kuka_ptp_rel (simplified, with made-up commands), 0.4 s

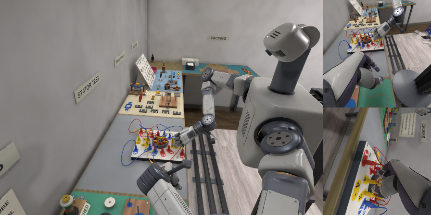R joints 78 54 -134 136 -26 -62 45, 413 -168 60, 71 -26 -66, 35 94 0, 9, tips 15 30 124, 16 64 126, 7 43 74, -10 40 66, -21 39 59. L joints 54 72 -69 121 115 -58 -21, 343 179 157, -45 -21 -87, -42 91 0, 8, tips 15 -31 125, 15 -63 125, 6 -43 74, -10 -40 66, -21 -39 59. Torso joints 719. Base. Camera 300 658 744, 21 -85 -48, -97 -25 3

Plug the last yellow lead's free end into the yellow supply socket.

R: PTP_REL {A1 -3.09, A2 1.07, A3 3.22, A4 -2.45, A5 -0.54, A6 2.68, A7 -0.92}
L: PTP_REL {A1 0.14, A2 0.06, A3 0.07, A4 0.19, A5 0.00, A6 -0.06, A7 0.23}
L: GRIP(7.5)
SET_torso({t1 -1.2})
